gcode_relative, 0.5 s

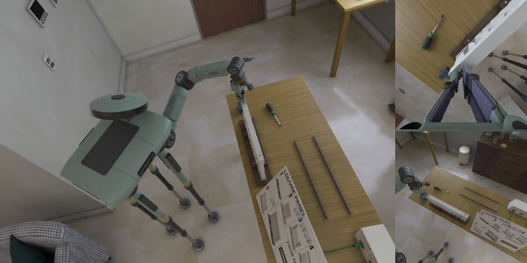R 605 -335 1068, 1 0 -100, -99 15 -1, 8. Base. Camera -238 -848 2170, 40 47 -79, 47 -84 -26

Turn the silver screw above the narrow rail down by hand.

G91 G1 X5.2 Y-4.1 Z0.9 A-0.3 B0.2 C-63.3 S0.5
